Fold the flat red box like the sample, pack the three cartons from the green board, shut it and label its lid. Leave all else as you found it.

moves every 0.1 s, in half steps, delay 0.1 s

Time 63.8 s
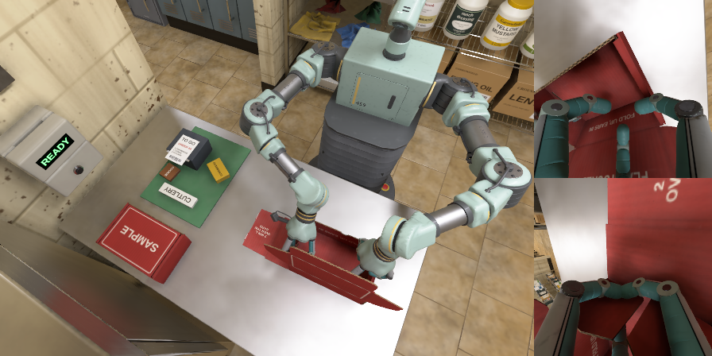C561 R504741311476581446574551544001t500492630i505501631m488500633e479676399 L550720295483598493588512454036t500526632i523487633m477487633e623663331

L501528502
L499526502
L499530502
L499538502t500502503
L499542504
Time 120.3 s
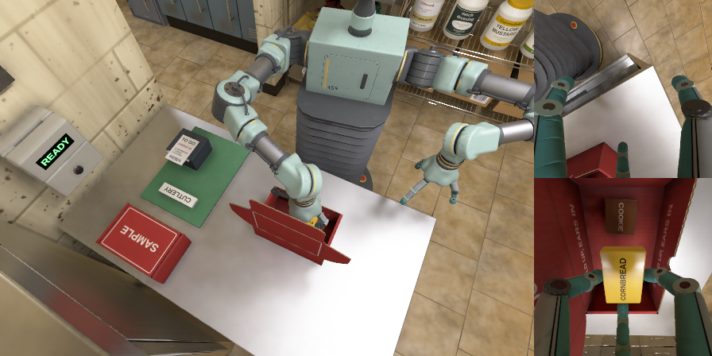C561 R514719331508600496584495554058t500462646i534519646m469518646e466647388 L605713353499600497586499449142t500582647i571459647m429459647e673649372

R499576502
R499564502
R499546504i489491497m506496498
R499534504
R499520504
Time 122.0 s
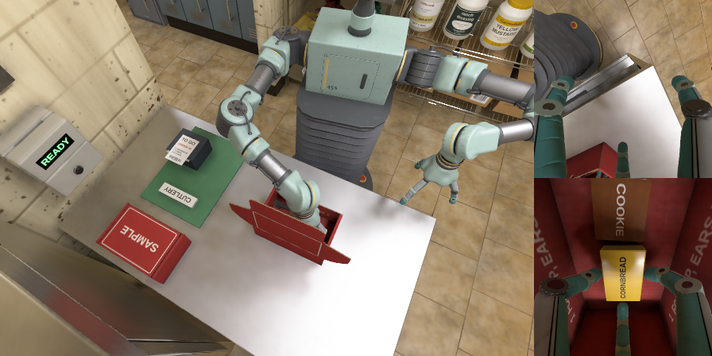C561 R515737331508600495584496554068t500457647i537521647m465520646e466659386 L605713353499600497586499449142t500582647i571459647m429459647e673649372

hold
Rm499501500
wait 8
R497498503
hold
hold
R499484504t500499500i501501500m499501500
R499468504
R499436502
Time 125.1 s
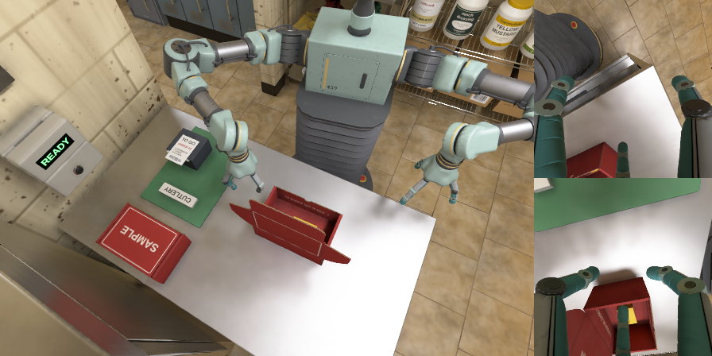C561 R466712365505600497595496532076t500454646i540523647m460523646e429641425 L605713353499600497586499449142t500582647i571459647m429459647e673649372

R356500513503520503500
R354502503503520503500
R351502496503518503500
R349506496503518503500
R351512496501518504500
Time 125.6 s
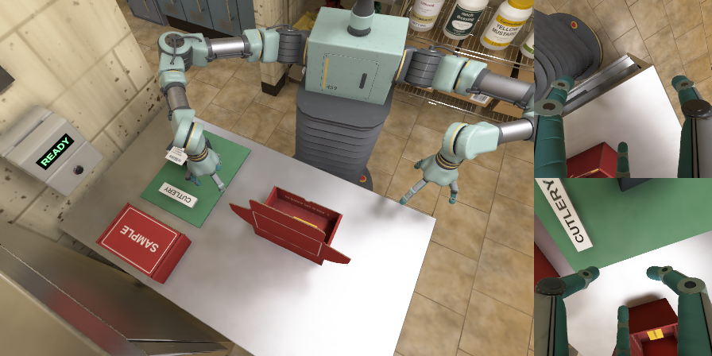C561 R437713367503600499598497519076t500454646i540523647m460523646e423644437 L604713353499600497586499449142t500582647i571459647m429459647e673649372

R354520497501518504500e500516492
R360528496501518504500
R372534494501518504500
R399532497501514504500
R429524499499510504500
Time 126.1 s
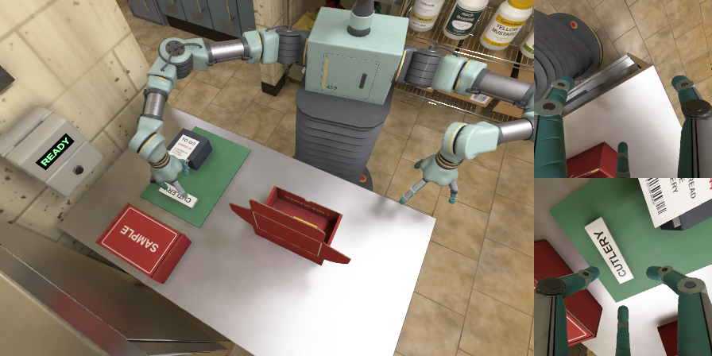C561 R408719366502600500600498506076t500454647i540523647m460523646e422648435 L604713353499600497586499449142t500582647i571459647m429459647e673649372

R461512501
hold
hold
hold
hold
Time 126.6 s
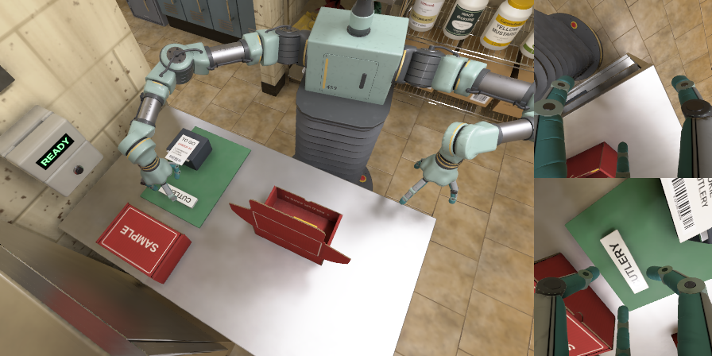C561 R400721366500600499600500503076t500454646i540523647m460523646e422651433 L604713353499600497586499449142t500582647i571459647m429459647e673649372

hold
hold
hold
R504496501
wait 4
R501504502
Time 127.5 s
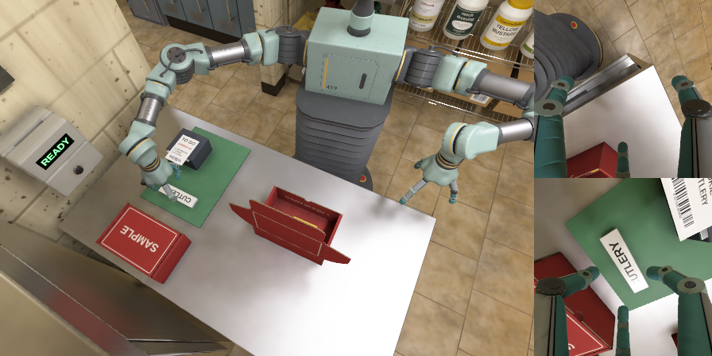C561 R401721365500600499600500503076t500454646i540523647m460523646e422651433 L604713353499600497586499449142t500582647i571459647m429459647e673649372

R501514502
R501530502502500499500
R502544501
R502554501
R502560501
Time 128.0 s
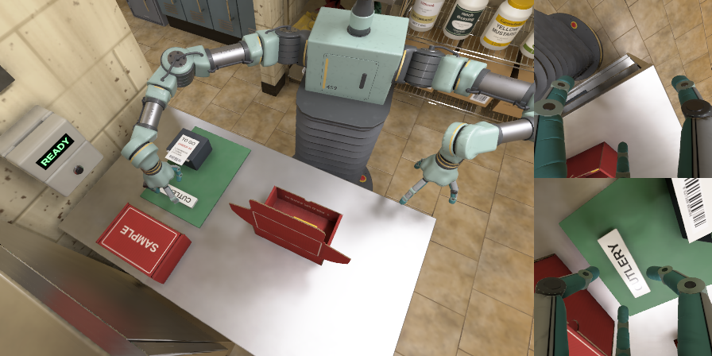C561 R401727365500600500600500503076t500454646i540523647m460523646e422653432 L604713353499600497586499449142t500582647i571459647m429459647e673649372

R501556502
R501548502
R501538502
R502530501
R502518501
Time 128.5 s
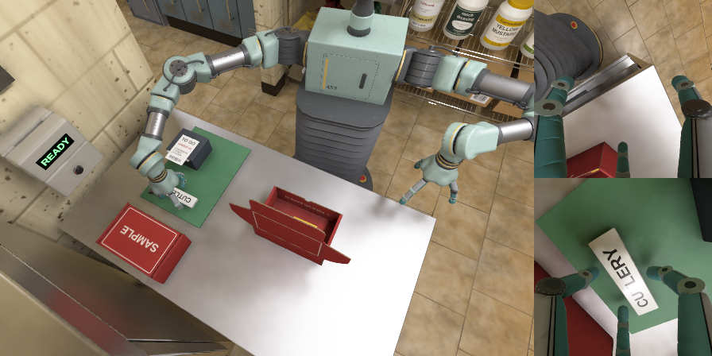C561 R401737365501600500600499503076t500454646i540523647m460523646e422659430 L604713353499600497586499449142t500582647i571459647m429459647e673649372

hold
hold
hold
Rt500504500i496498500m503498500
Rt500512500i490494500m510494500
Rt500512500i490494500
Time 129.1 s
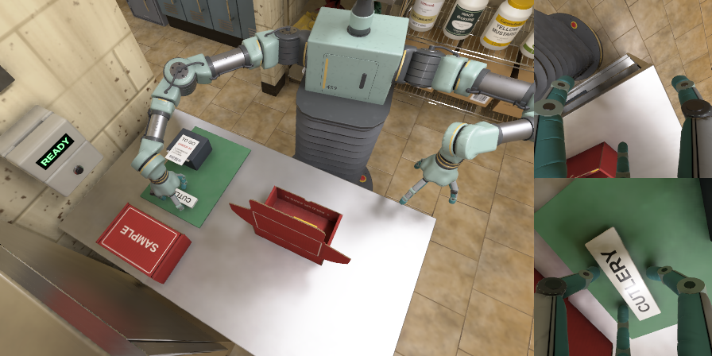C561 R401739365500600500600500503072t500456647i538522647m462522646e422661430 L604713353499600497586499449142t500582647i571459647m429459647e673649372

Rt500511500i490494500m510494500
Rt500503499i496498499m503498499
Rt500504498i492496497m506497498
Rt500507498i488493496m510496497
Rt500507498
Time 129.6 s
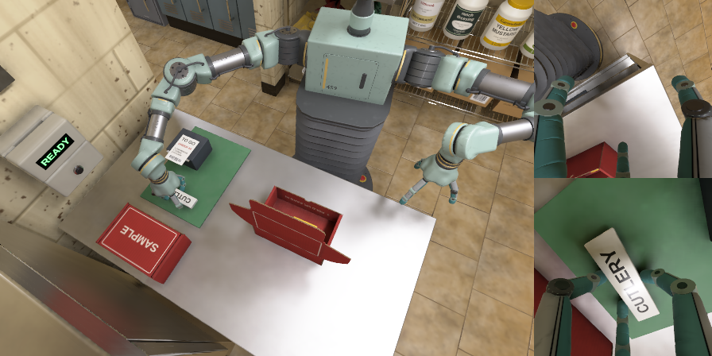C561 R401739365500600500600500503052t500467646i530518646m470516646e422661430 L604713353499600497586499449142t500582647i571459647m429459647e673649372

Rt500508498i488492496m509497498
Rm507500498
Rt500505499m507502499
Ri488492496m507503499
hold
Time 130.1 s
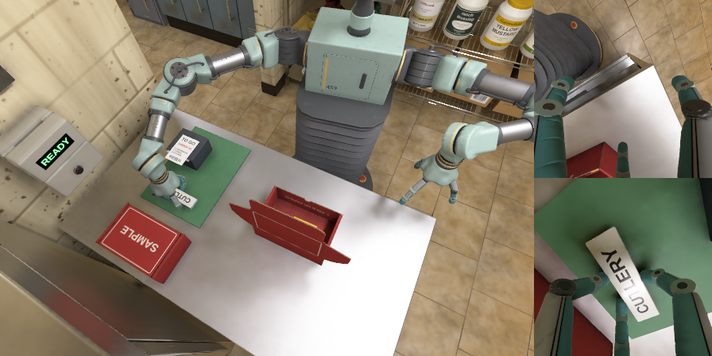C561 R401739365500600500600500503046t500471645i530518646m474512645e422661430 L604713353499600497586499449142t500582647i571459647m429459647e673649372

hold
R501478504
R501456502i488491496m507504499
R502424501
R505402503
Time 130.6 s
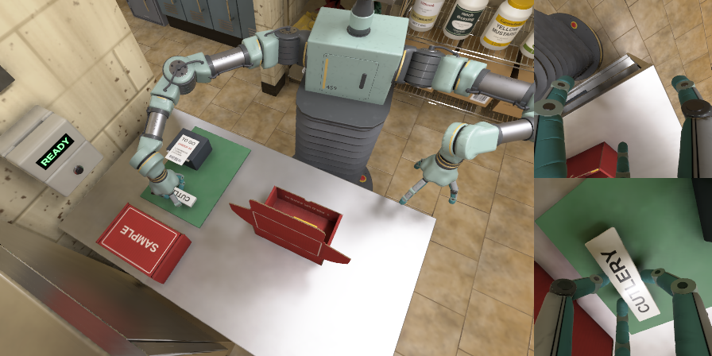C561 R401736365500600500600500503046t500471645i531517646m475514645e422659430 L604713353499600497586499449142t500582647i571459647m429459647e673649372

R519396503
R537402504i486493496m506497498
R568424506
R598446508
R623468509
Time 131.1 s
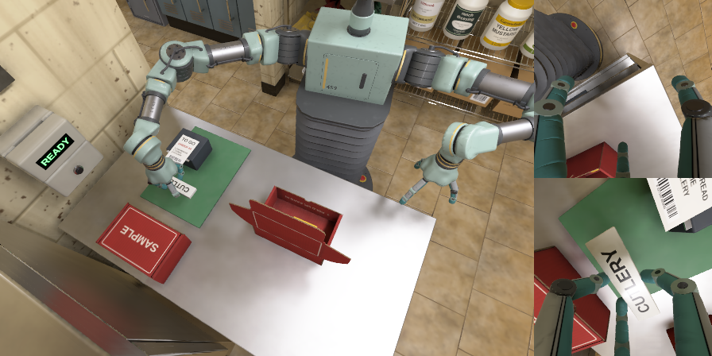C561 R408717365500600500600500503045t500471645i531518646m475511645e422649434 L604713353499600497586499449142t500582647i571459647m429459647e673649372

R638478509m505502499e505472505
R646484509500498500500
R648486509i488491496m506503499
R650488508
R648488509
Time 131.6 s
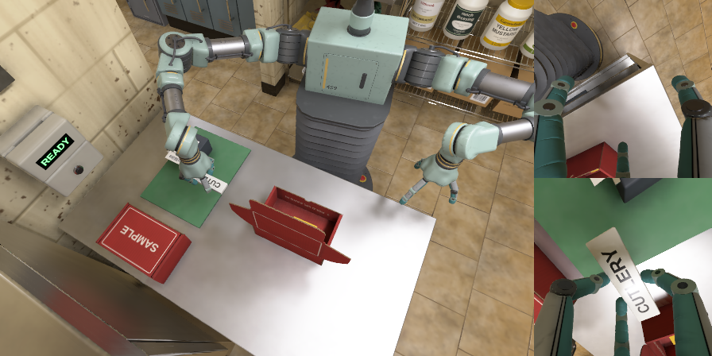C561 R436714366500600500600500504045t500471645i531518646m476511645e423643436 L604713353499600497586499449142t500582647i571459647m429459647e673649372

R647488505
R643488498
R636490483
R630492468499498498500
R623496449i488490496m506503499e571490403
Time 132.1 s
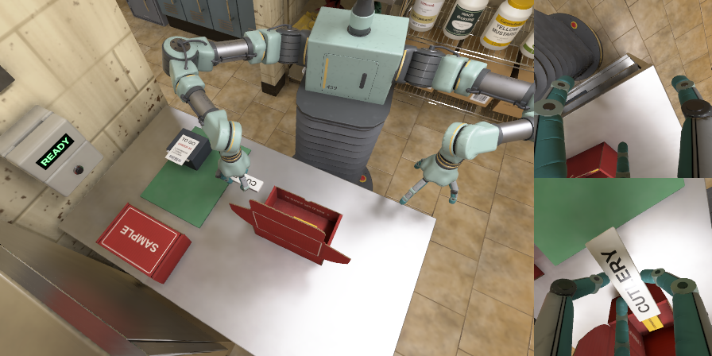C561 R465712365499600500600501504045t500471645i531518646m476512645e429640426 L604713353499600497586499449142t500582647i571459647m429459647e673649372

R619498434
R613498421
R611500413i486494497m504499499
R608500412500498500500
R606500412
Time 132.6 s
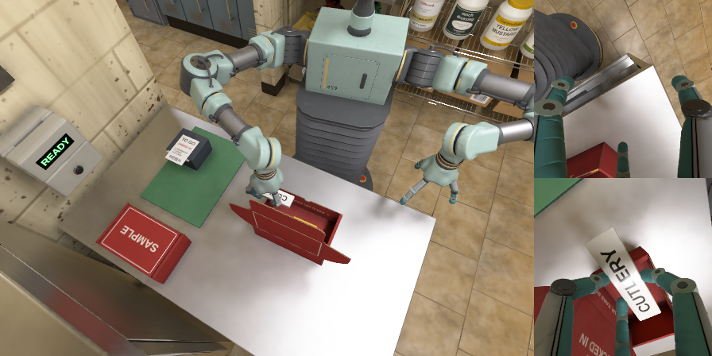C561 R488712349500600500600500505045t500471645i531518647m476511645e444639406 L605713353499600497586499449142t500582647i571459647m429459647e673649372

R605502415
R596508421i488491496m506502499
R573530442
R544554465
R519574486
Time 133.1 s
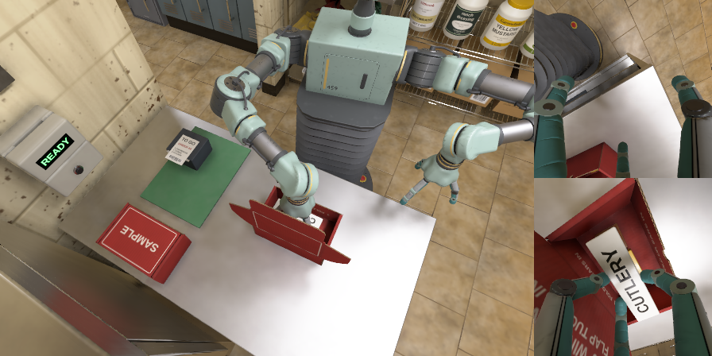C561 R508715333500600501600500505045t500471645i531518647m475510645e466642390 L605713353499600497586499449142t500582647i571459647m429459647e673649372

R503582497
R499576502
R499564502i489491496m507503499
R501548504
R499536502
